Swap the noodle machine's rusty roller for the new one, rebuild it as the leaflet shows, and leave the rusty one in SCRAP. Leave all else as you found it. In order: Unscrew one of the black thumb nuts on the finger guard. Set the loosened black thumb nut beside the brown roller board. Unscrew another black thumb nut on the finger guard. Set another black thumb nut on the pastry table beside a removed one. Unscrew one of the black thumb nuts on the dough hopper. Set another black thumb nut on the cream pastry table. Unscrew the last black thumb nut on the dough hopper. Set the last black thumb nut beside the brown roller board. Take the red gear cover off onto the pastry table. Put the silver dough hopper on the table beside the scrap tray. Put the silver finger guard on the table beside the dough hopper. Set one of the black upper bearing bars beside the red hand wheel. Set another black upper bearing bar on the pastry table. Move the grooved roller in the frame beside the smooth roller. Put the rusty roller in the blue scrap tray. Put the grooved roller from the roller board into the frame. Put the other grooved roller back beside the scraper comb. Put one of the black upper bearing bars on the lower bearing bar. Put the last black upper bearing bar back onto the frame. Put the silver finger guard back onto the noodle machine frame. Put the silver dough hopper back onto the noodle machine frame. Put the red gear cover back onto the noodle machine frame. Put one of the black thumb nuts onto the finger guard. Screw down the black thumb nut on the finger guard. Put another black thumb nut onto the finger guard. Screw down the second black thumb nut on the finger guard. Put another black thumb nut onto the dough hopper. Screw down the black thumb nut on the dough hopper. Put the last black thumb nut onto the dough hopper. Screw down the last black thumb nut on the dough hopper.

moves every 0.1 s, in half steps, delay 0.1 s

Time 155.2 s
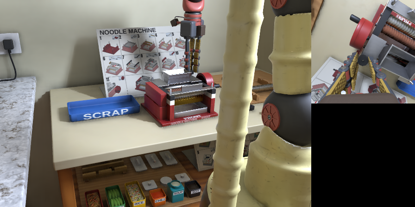C523 R532577522501600500458500409026e556467428

R502496499501376502500
R503496501501378502500
R503496501501378502500
R503496501499378503500
R503496501499378503500
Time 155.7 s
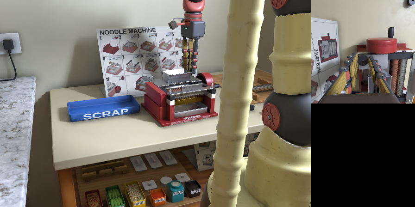C523 R532577522500600500550500413026e556467428

R503496501501378502515
R502496499501378502508
R500496500501386502500
R500496500501426502500
R502496499503476501500
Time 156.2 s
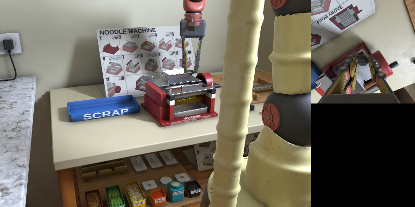C523 R532577522500600499600500496028e556467428

R503496497502540499500
R503496497499590498500
R501498497499618498500
R502498499500622500500
R502498499502622499500
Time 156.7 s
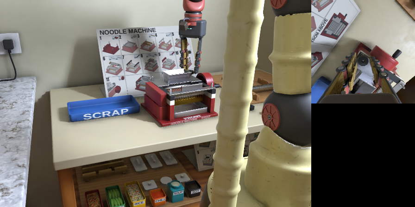C523 R532577522500600500576500436034e556467428

R501496497500622500500
R501496497499622498500
R501496497499622498500
R502498499501622497500
R501498497502622499487
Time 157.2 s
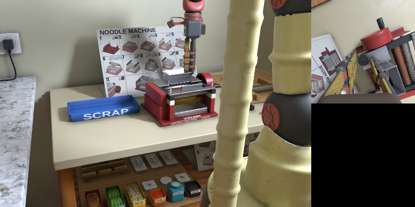C523 R532577522501600500482500402034e556467428

R501496497502620499500
R501496497500614500500
R502496499500574500500
R502498499500532500500
hold
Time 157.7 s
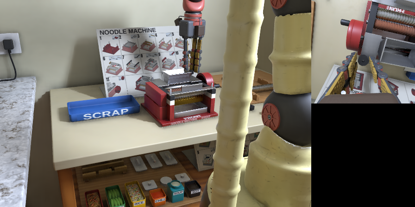C523 R532577522500600500420500440028e556467428

hold
hold
hold
R502496499500452500500
R502496499500406500500
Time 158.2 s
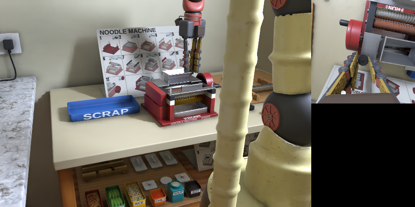C523 R532577522500600500425500434026e556467428

R504496499501380502500
R504496499501380502500
R504496499501378502500
R502496499501378502500
R502496499499378503500
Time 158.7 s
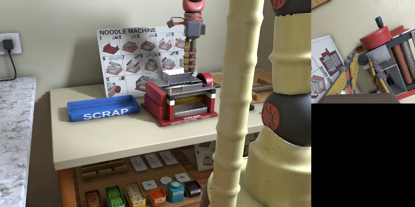C523 R532577522500600501510501400026e556467428

R502496499499378503500
R502496499500378500500
R503496501501378502514
R503496501501378502508
R503496501501386502500
